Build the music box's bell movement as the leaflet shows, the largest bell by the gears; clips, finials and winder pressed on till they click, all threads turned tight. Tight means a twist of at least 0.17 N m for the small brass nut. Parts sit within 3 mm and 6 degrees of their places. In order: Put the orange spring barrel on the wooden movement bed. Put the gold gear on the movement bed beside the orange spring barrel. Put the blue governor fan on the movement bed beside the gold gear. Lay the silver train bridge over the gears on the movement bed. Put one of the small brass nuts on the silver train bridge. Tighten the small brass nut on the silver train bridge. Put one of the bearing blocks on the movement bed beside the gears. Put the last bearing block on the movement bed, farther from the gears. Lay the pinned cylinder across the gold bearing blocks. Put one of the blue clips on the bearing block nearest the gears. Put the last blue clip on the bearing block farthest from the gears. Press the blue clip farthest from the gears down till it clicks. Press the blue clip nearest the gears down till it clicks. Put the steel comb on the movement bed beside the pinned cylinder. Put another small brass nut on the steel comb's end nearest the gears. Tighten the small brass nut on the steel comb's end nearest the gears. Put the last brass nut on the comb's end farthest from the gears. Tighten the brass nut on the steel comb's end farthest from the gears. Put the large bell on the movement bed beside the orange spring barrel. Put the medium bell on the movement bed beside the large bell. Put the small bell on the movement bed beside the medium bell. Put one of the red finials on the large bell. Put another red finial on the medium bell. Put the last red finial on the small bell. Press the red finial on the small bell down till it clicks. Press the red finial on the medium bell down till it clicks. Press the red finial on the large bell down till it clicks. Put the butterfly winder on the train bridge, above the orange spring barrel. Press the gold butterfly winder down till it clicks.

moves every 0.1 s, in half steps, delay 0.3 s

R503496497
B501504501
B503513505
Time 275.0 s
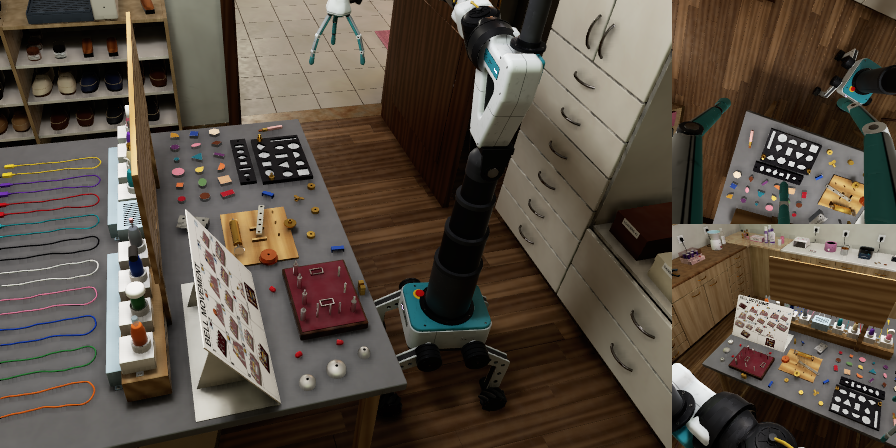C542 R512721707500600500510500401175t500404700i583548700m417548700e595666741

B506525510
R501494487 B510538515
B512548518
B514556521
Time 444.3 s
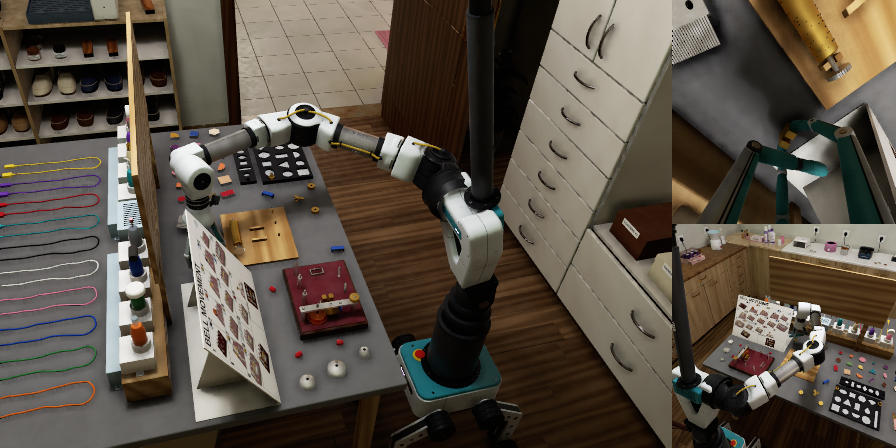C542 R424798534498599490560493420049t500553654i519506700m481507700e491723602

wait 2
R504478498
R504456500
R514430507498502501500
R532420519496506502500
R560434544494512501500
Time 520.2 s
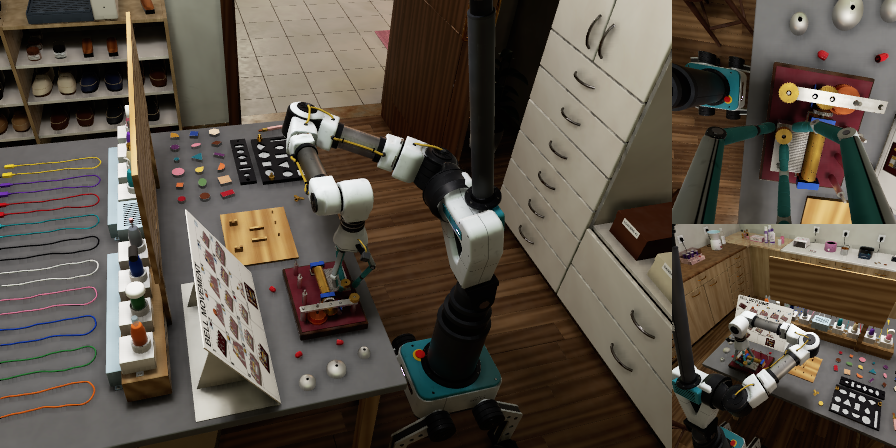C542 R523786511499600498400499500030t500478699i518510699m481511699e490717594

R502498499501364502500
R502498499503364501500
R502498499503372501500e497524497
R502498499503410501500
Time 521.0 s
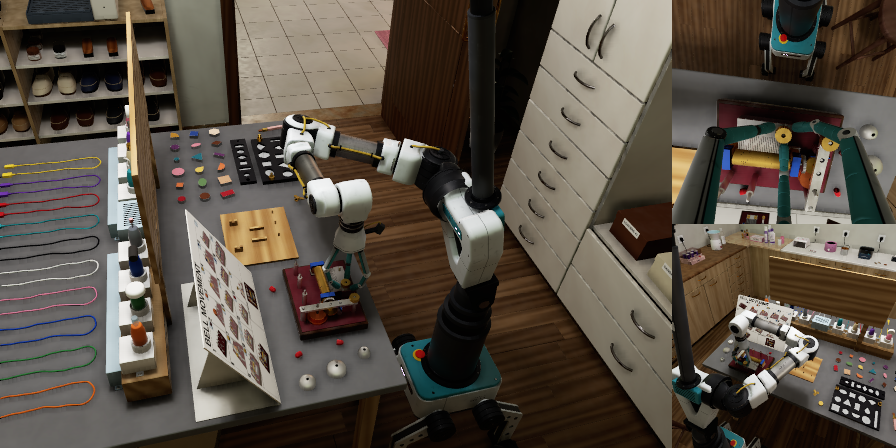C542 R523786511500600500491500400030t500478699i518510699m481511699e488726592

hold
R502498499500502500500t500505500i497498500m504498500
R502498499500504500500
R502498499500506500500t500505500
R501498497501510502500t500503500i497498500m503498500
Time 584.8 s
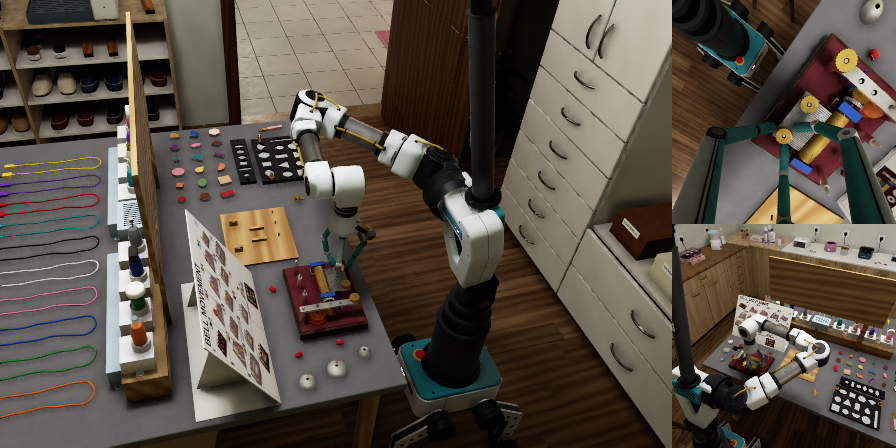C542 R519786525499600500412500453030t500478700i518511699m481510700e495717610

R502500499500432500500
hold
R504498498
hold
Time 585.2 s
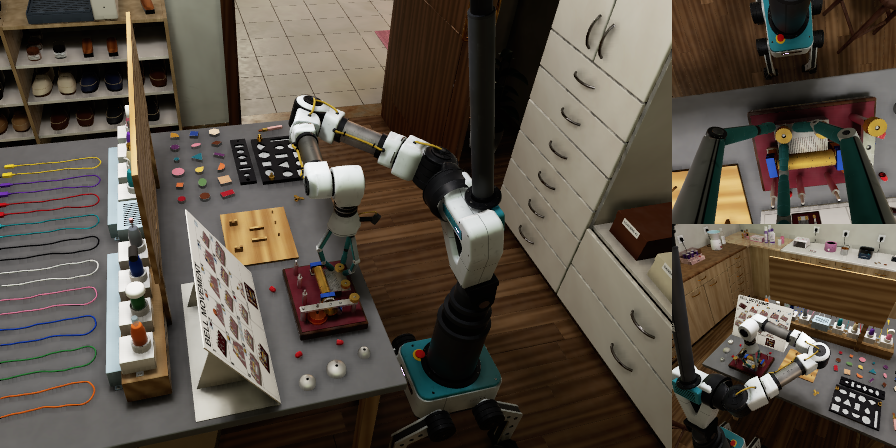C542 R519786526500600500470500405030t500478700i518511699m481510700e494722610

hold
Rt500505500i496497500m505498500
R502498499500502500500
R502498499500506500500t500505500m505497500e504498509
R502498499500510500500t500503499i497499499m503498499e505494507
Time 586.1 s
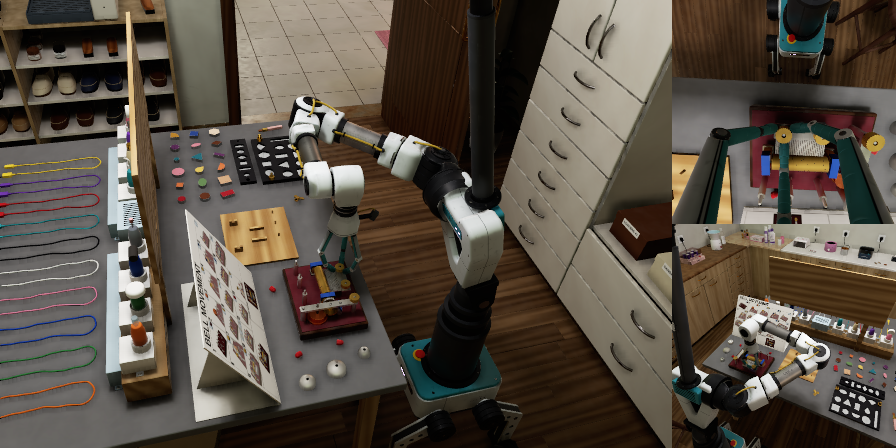C542 R519786526500600500479500402022t500483700i515508699m485509700e494722610

R503496497500620500500e508480508
R504496498500630500500i489495496
R504496498500632500500
R504498498500634500500t500510497i487494495m513489494e508480509
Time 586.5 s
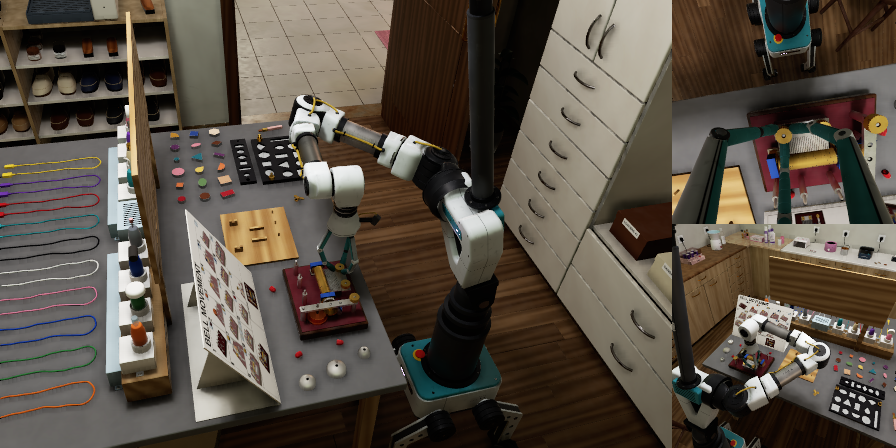C542 R519786525500600500452500412019t500484699i514507699m486509699e494721610

R501496497500634500500t500511496i485493494m516488493
R501496497500634500500t500513496i483492493m517487492e511474511
R501496497500634500500
R502496499500634500500
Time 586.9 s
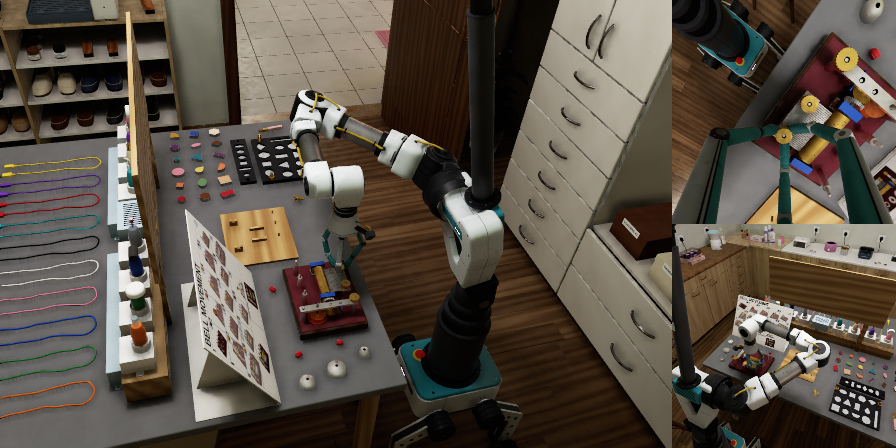C542 R519786525500600500404500472019t500485698i514507699m486509699e495716610

R502496499498634501500e513480514
R502496499498632501500t500510497i485494495m514488494
R504496498500632500500t500508498i488496496m511490495e512476508
R504496498500634500500t500509497i486495495m513489494
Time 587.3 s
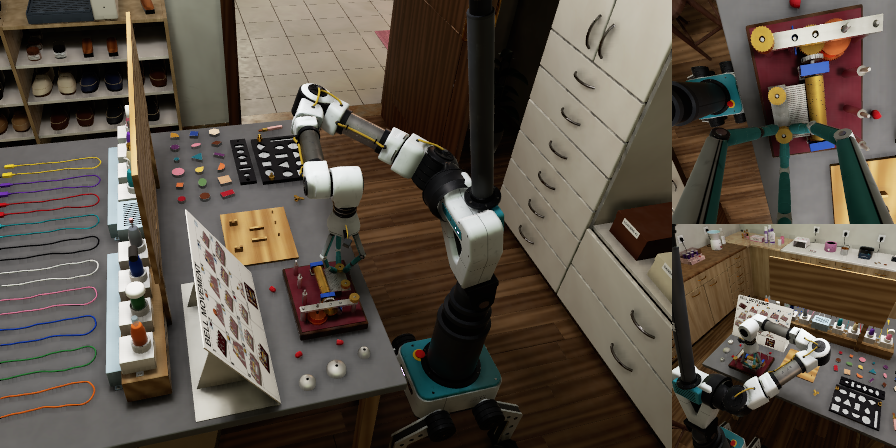C542 R519786525500600500413500549018t500485698i514507698m486509699e497712611

R504496498500634500500t500508498i488495496m511490496e512470508
R504496498500634500500t500509497i487495495m512490495
R504496498500634500500t500510497i485494495m514489494
R504496498500634500500t500508497i488495496m511490495e514474507
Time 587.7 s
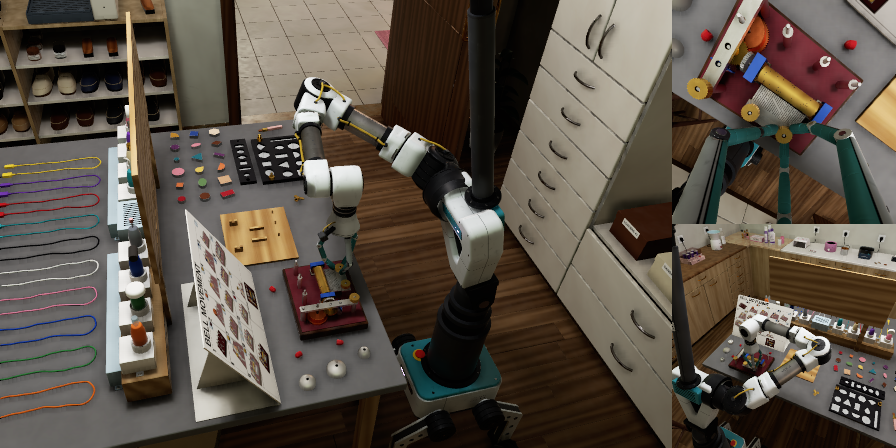C542 R519786526500600500474500597019t500484699i514508699m486509699e498708611

R504496498500634500500t500510497i486494495m513489494
R504496498500634500500t500511496i484493494m515488493e518468501
R504496498500634500500t500513496i482492493m516487493
R504496498500632500500t500511497i484494495m513489494
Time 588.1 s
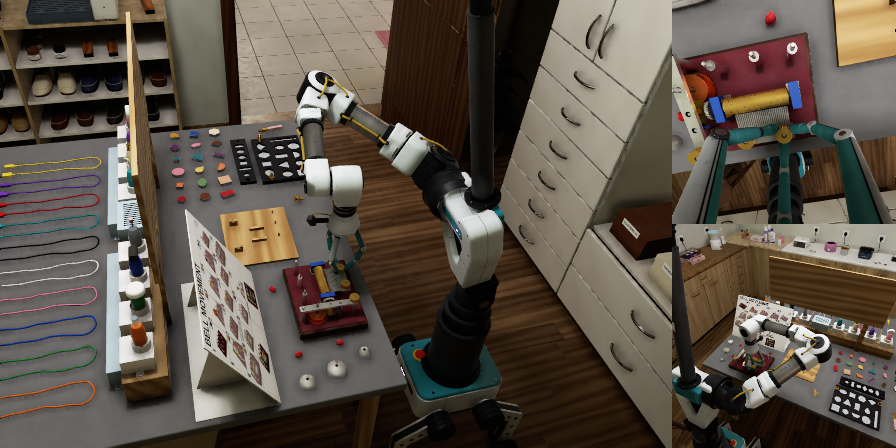C542 R519786526500600500552500586019t500484699i514508699m486509699e500703612

R504496498500632500500t500508498i487496496m510490496e518468501
R504496498500634500500
R504496498500634500500i488496496
R501496497500634500500m511491495e521466498
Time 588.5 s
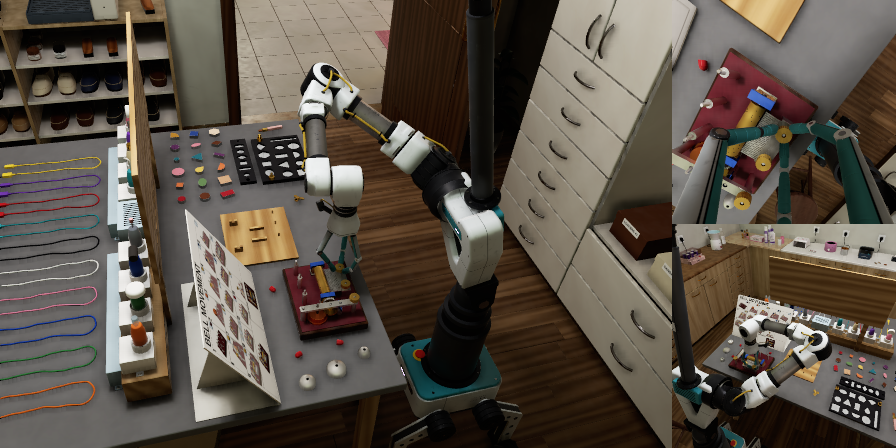C542 R519786526500600500597500522019t500484699i514507699m487508699e503697611

R501496497500634500500t500511496i487495495m514490494
R501496497500626500500t500512496i485494494m516489493
R504496498500590500500t500513495i483492493m517488492
Rt500511497i486494495m514489494
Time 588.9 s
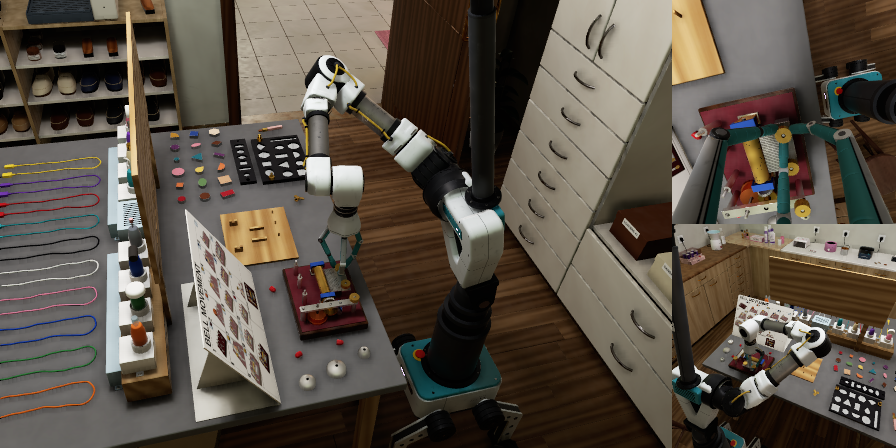C542 R519786526500600500584500446019t500484699i513508699m486508699e506690610

Rt500508497i489496496m511491495
Rt500508498
R502496499
hold
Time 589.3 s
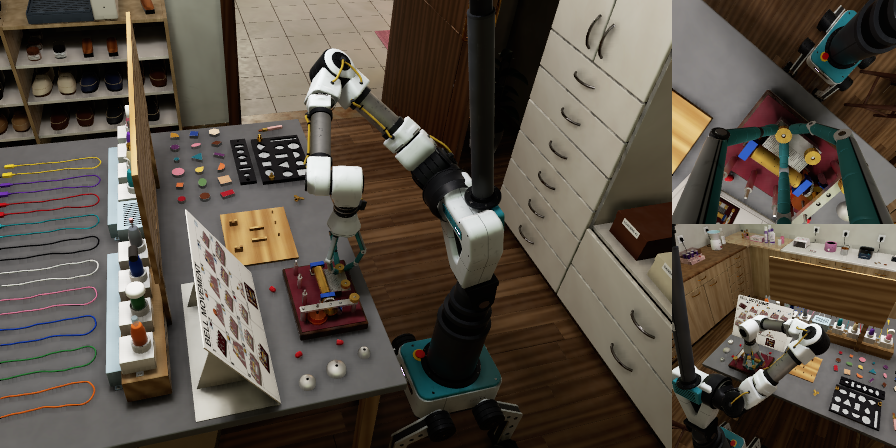C542 R519786526500600500541500409018t500484699i513507699m486508699e509686609

Rt500505499i494498498m506495498
R502496499500498500500t500500499i499500500m500500501
R502496499500496500500t500499500i501500500m499500500
R502496499500492500500t500498500i501501500m499501500
R504498498t500498500i502501499m498501499
Rt500498500
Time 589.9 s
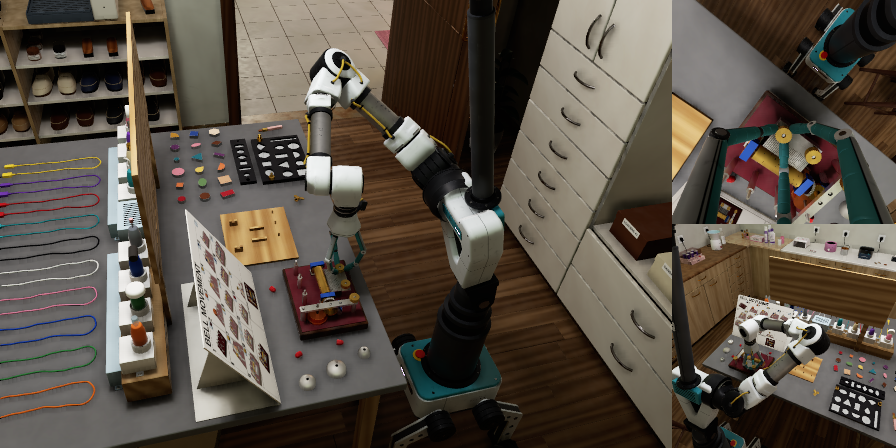C542 R519786526500600500540500408020t500483699i514508699m485509700e509686609

R504500498500474500500i501501500
R502500499500432500500t500499500i502501501m498501500e490522507
R502498499500394500500t500498500i502501501
R501498497501374502500
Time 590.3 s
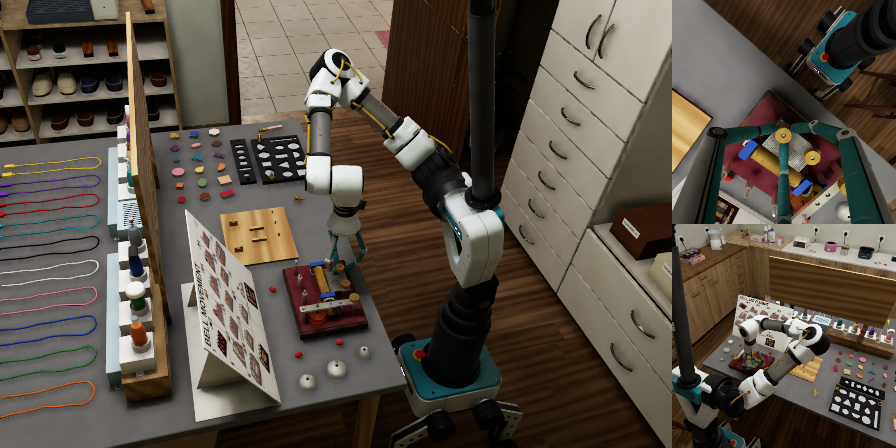C542 R519786526500600500543500410026t500481699i516509698m483510699e509686609

R501498497501366502500i501501500
R501498497501364502500e481540510
R502498499500364500500
R502498499500366500500e486536508
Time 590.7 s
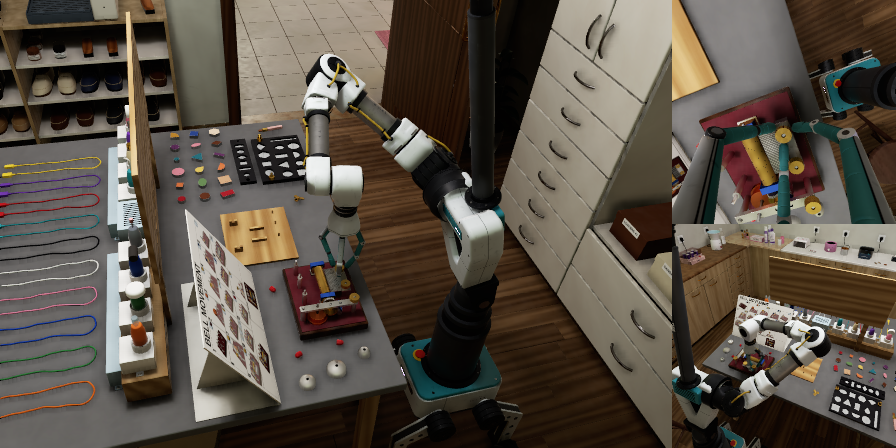C542 R519786526500600500587500451029t500479699i518510699m481511699e506690610

R502498499500366500500
R502498499501366502500
R504498498500364500500e487536505
R503498497500364500500
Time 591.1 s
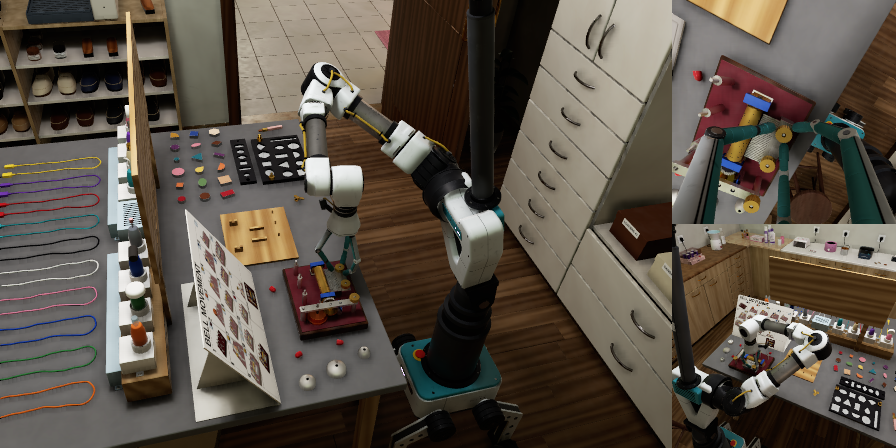C542 R519786526500600500596500530030t500479699i518511699m481511699e503697611

R501498497500366500500
R501498497501366502500e488532503
R502498499501366502500
R504498498500364500500e492528501
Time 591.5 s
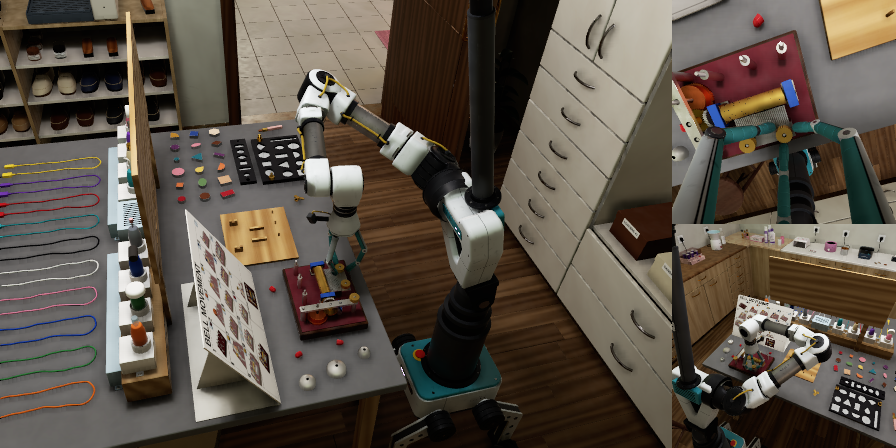C542 R519786525500600500544500590030t500479699i518511699m481511699e501702612

R504498498500364500500
R504498498500364500500
R504498498500366500500e491534504
R502500499500366500500
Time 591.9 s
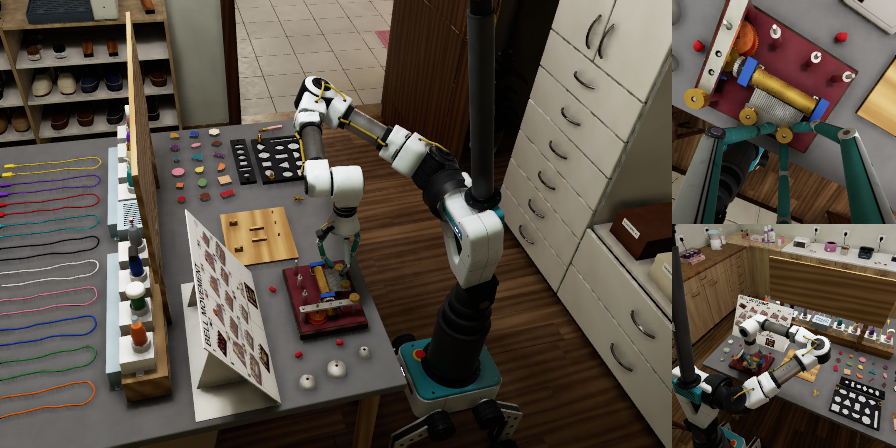C542 R519786525500600500476500597030t500479699i518511699m481511699e498707611

R501498497500366500500e494524502
R504498498500364500500
R504498498501364502500
R504498498501364502500e493530503
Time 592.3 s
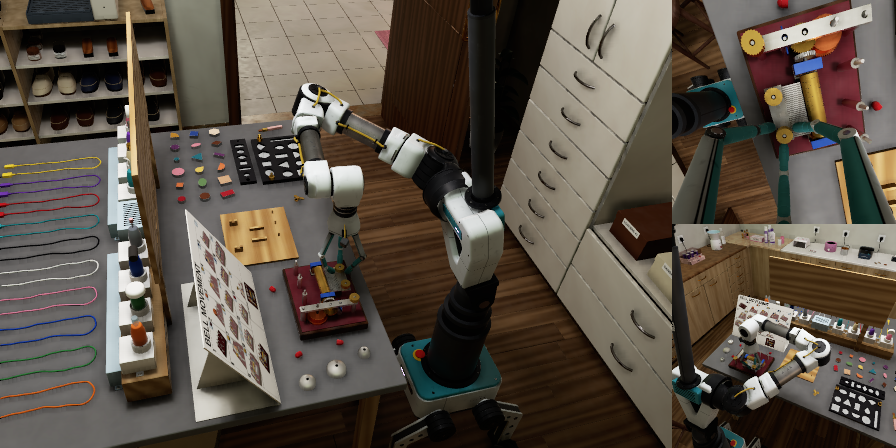C542 R519786525500600500408500540030t500479699i518511699m481511699e497713611

R502498499500366500500
R502498499502366499500e494526502
R502498499502366499500
R504498498501364502500e496522502
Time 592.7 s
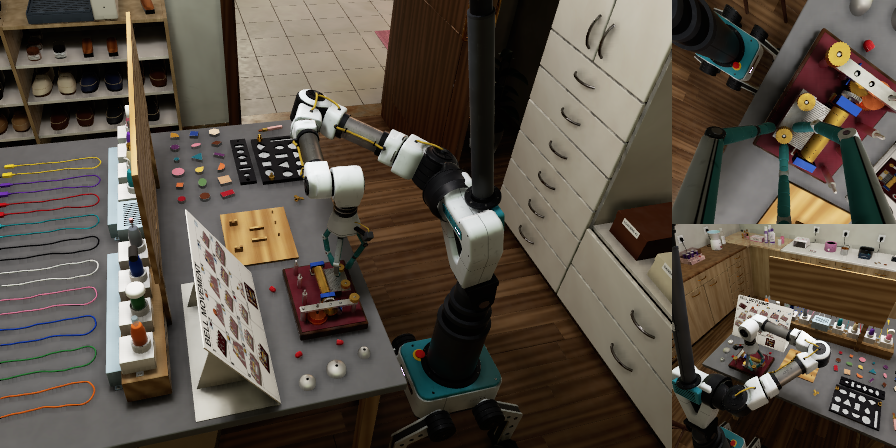C542 R519786525500600500408500461030t500479699i518511699m481511699e495717610

R504498498500388500500
R504498498500432500500
hold
hold
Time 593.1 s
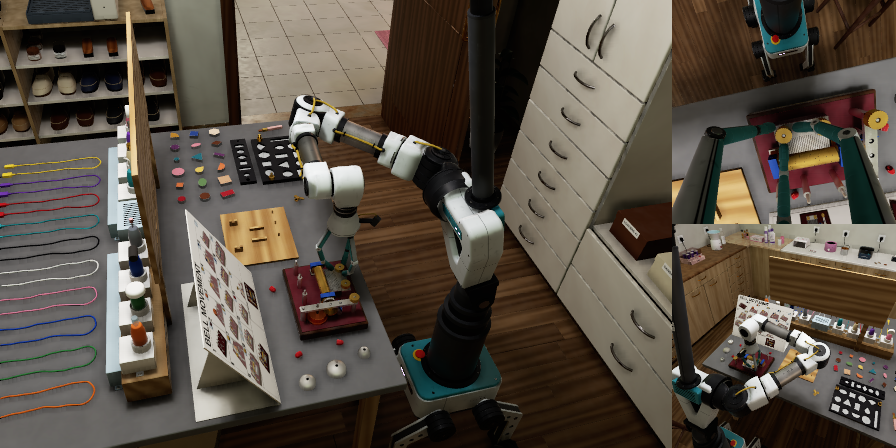C542 R519786526500600500464500407030t500479699i518511699m481511699e494721610

hold
hold
R502498499t500503500i497498500m504498500
R502498499501504502500
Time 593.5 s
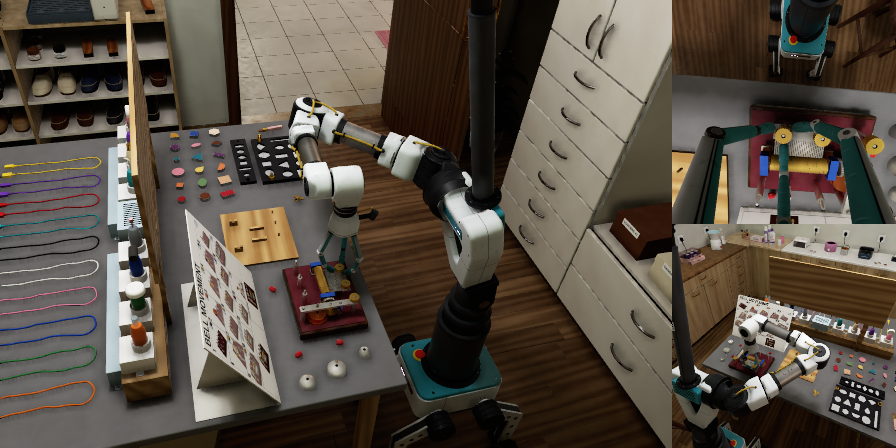C542 R519786525500600500483500401030t500479699i518511699m481511699e494722610

R502498499501506502500t500503500i497498500
R504498498500508500500t500503500i497498500m503498500
R504498498500512500500t500503500
R502498499500524500500t500499500i499500500m501499500
R502498499500556500500t500503499i494497498m507496498e506490508
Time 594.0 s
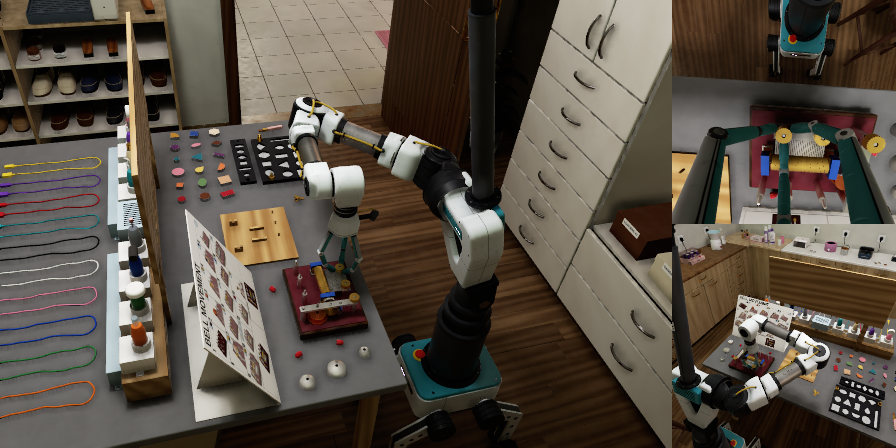C542 R519786526500600500481500402023t500482699i515509699m484509699e494722609

R504498498500592500500t500508498i489494496m512493496
R504498498500618500500t500505499i493496498m508495497
R504498498500630500500t500506498i491496497m509493496e508480509
R503498497500632500500t500507498i489495496m511492495
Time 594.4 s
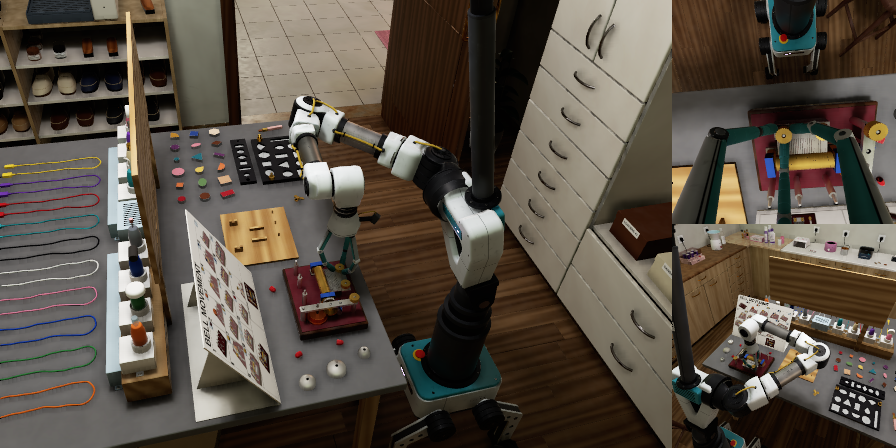C542 R519786526500600500461500408021t500483699i514508699m486509700e494721610

R501498497500634500500i488494496m512491495
R501498497500632500500t500509497i486493495m514490494e509480511
R502496499500632500500t500510496i484492494m516489493
R504496498500632500500t500509497i486494495m513490495e512474512
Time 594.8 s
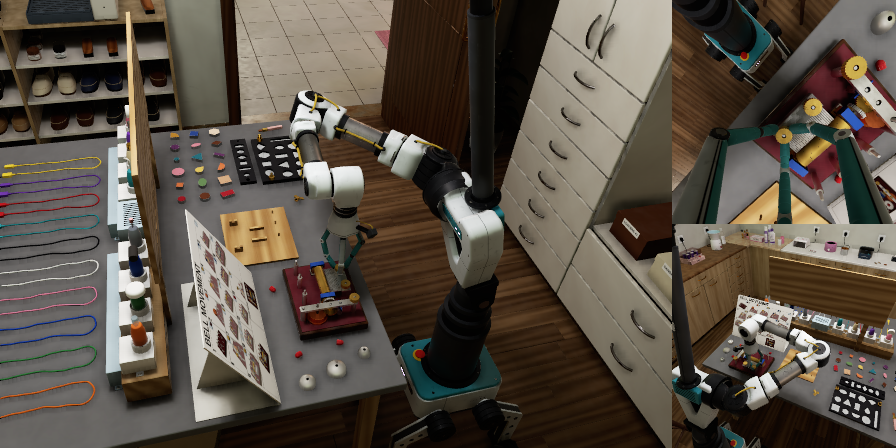C542 R519786525500600500408500461019t500484698i513507699m486510699e495717610

R504496498500634500500t500507498i488495496m511491496
R502496499500634500500
R502496499500634500500t500507498i487494495m513490495e512478508
R504498498500632500500t500509497i485493494m515489494
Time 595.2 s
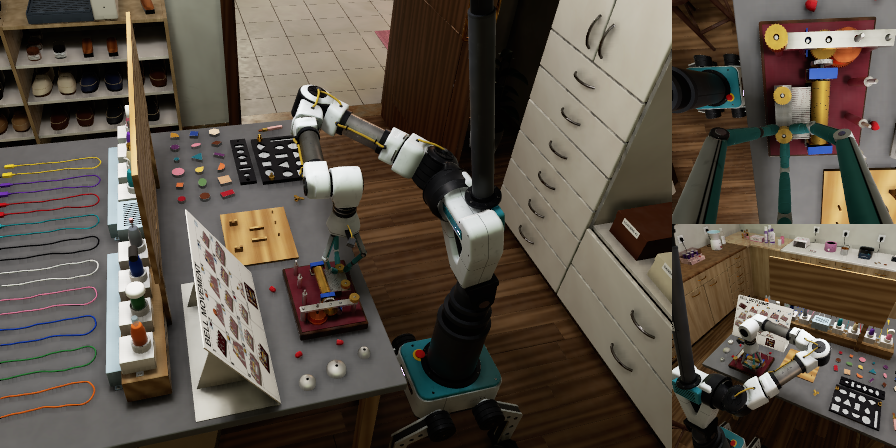C542 R519786525500600500404500529018t500485698i513507699m487509699e496713611

R504496498500632500500t500508498i487494495m512491495e512476508
R504498498500632500500t500507498i488495496
R504496498500632500500t500508497i485494494m513490494e513474510
R504496498500632500500t500510497i483493494m515489494
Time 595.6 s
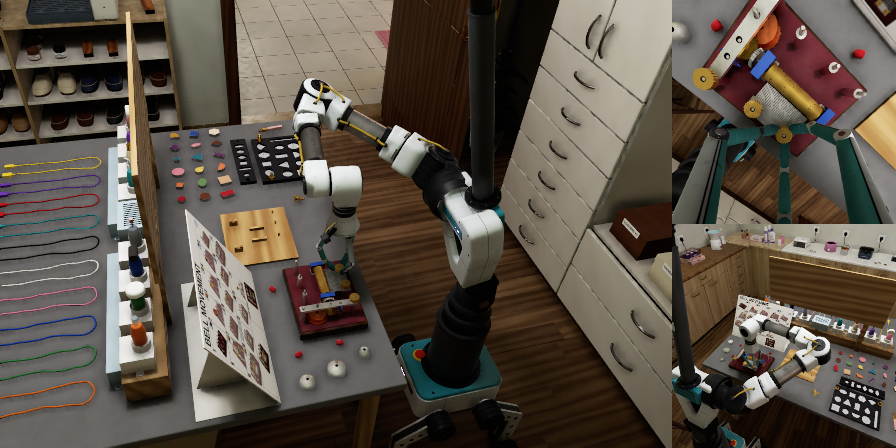C542 R519786526501600500463500593019t500484698i513507699m487509699e498709611

R504496498500626500500t500509497i485494494m513490494e516472506
R504498498500590500500t500508498i486495495m512491495
Rt500509497i484494494m513490494
Rt500511496i482492493m515489493
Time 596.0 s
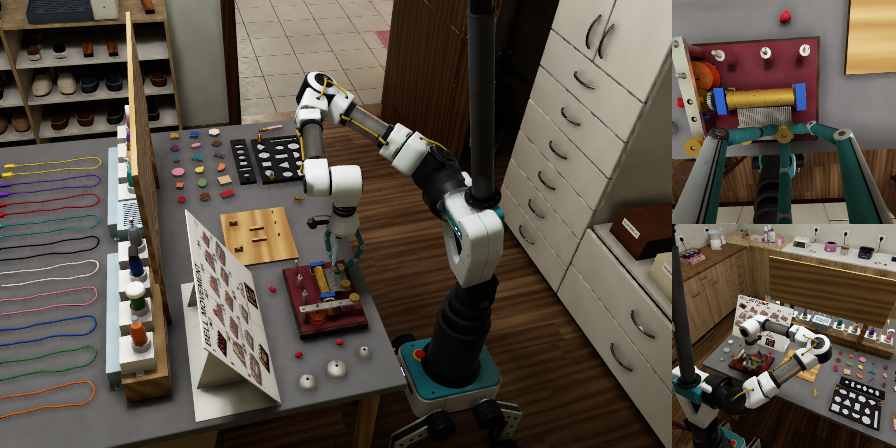C542 R519786526501600499530500595019t500484698i514507699m487509699e500704612

Rt500510497i484494494m513490494
Rt500511496i482493493m515489493
Rt500512496i481492493m516488493
R503496497500510500500t500519493i472487487m525483488
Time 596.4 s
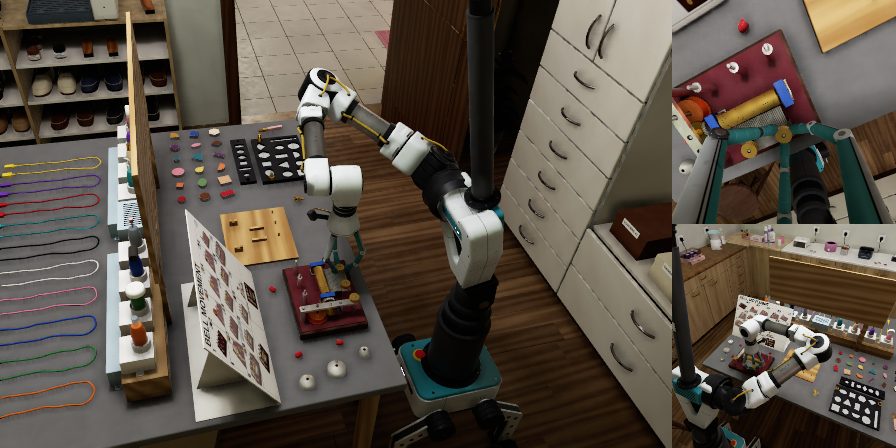C542 R519787526500600499565500576018t500484698i514507699m487509699e501701612

R503496497500524500500t500524490i466484483m531480484
R504496498500538500500t500525490i465483482m532479483
R504496498500544500500
R504496498500546500500
R504496498502548499500
R504496498502548499500e507488501
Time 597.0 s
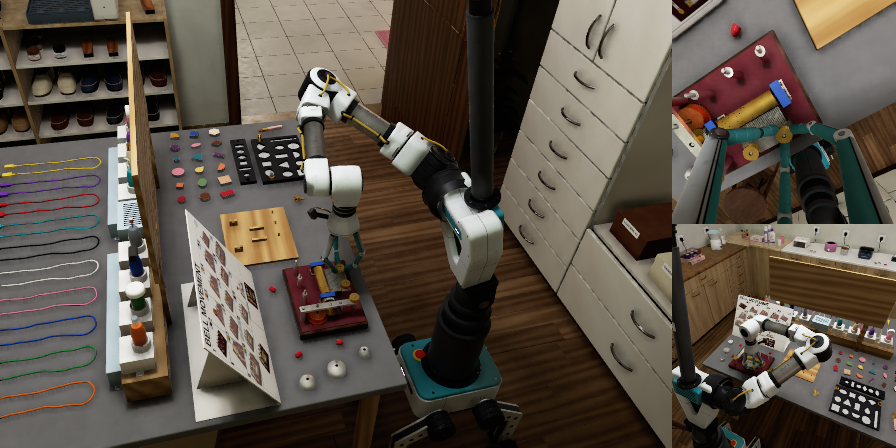C542 R519787526500600499573500568017t500485697i513507698m488509699e501701612

R504496498500548500500
R504496498500548500500i464485482m530477483
R504496498500548500500
R504496498500546500500
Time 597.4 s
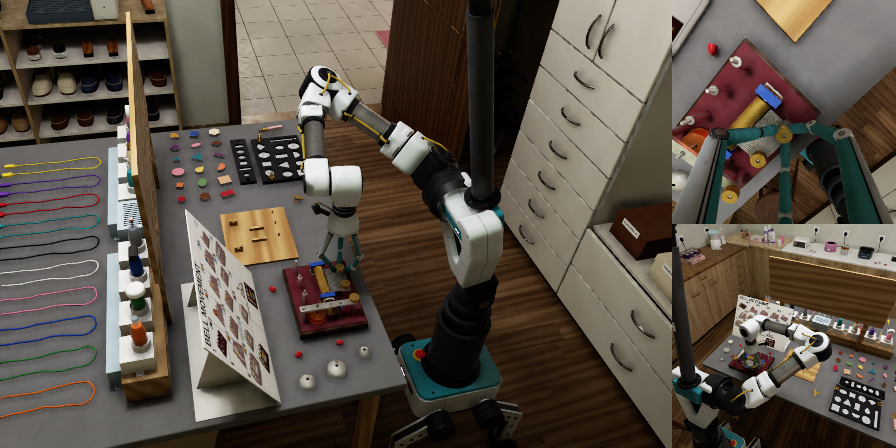C542 R519787526501600500589500545017t500485698i514506698m488509699e502699611

R504496498500546500500i462487482
R504496498500542500500m528475484
R504496498500532500500
R503496497500524500500i462491483m527472483e506492504
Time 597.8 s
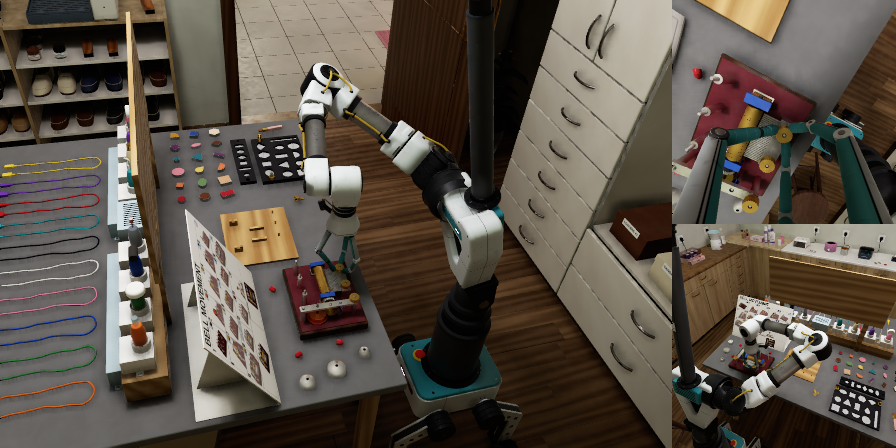C542 R519787525501600499598499519017t500485698i514505698m489510698e503697611

R503496497500518500500
R503496497500516500500i462494483m526470483
R503496497500516500500
R503496497500516500500i461495483m525468483
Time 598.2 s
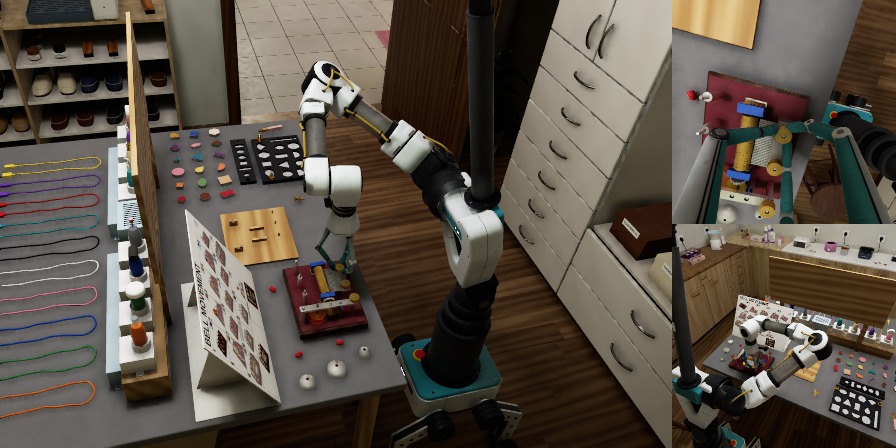C542 R519787526501600499600499498017t500485698i514503698m490512698e504696612

R503496497501516502500
R503496497501516502500t501524491i460496483m524467483
R503496497500516500500
R503496497500516500500t501524491i460497483m524466483
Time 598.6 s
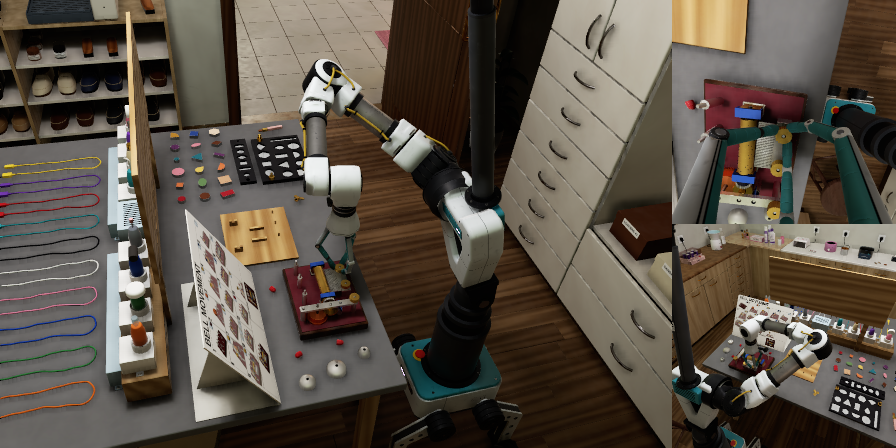C542 R519787526501600499599499488017t500485698i514503698m490512698e504694611

R502498499500496500500
Rt501524490i459499482m523465482
hold
hold
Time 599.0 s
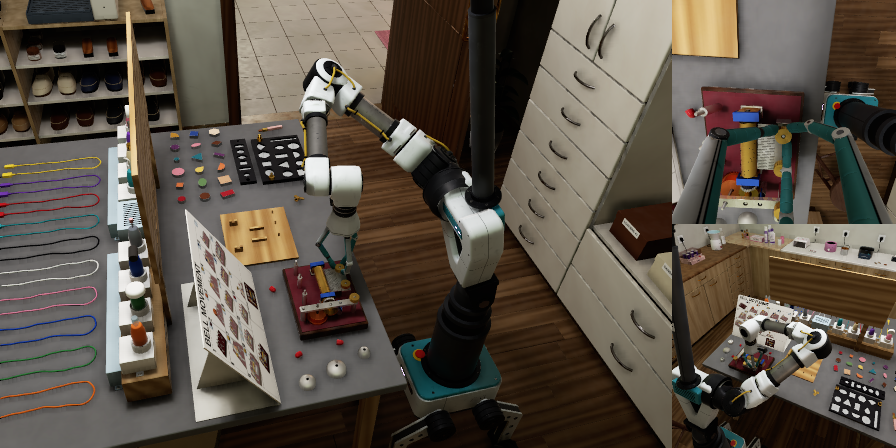C542 R519787526501600500598499480017t500485698i513503698m489512699e505694611

Rt501524491i463494484m525465482
Rt500513496i503496502m517492494
R510496498500496500500t500497501i527506513m495515506
R510496498500494500500t500495501i529508512m490517506
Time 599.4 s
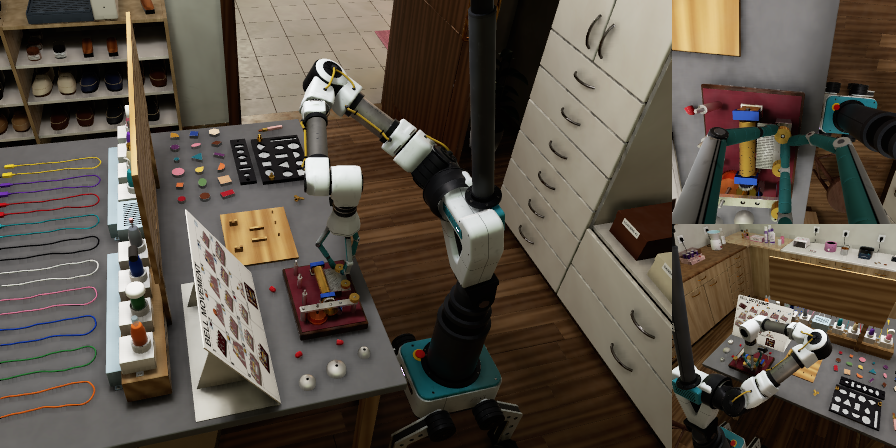C542 R518787526500600499598500483019t500486697i485510688m485498697e504694611

R508498499500492500500t500495501i524509509m488516506
R507502501502492499500t500496500i521507508m490514504
R504504500503494501500t500498500i518506507m501512501
R504504498503476501500t500499500i519506508
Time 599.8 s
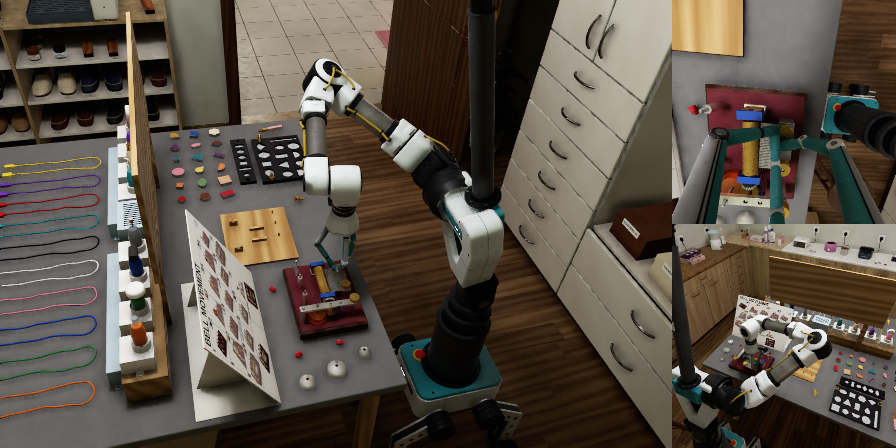C542 R518786525500600499599500484015t500485697i488506689m490490694e504694611

R504504498501438502500i521508508
R503506501501400502500t500502500i522509509e487530510
R501506502500378500500t500502500i523510509
R502508504501368502500i523511510e486538508
